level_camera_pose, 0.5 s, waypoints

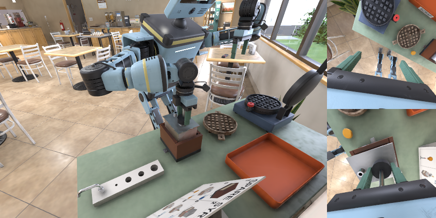R 72 374 504, 0 100 0, 38 0 -93, 51. L 403 197 838, 1 100 0, -75 1 -66, 110. Base. Camera 555, -2 54 84, 100 3 0
R518593376500600500538500407051 L601549460501600500425501434110 B500500500

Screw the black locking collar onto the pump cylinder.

R518593376501600500557500418062 L601549459
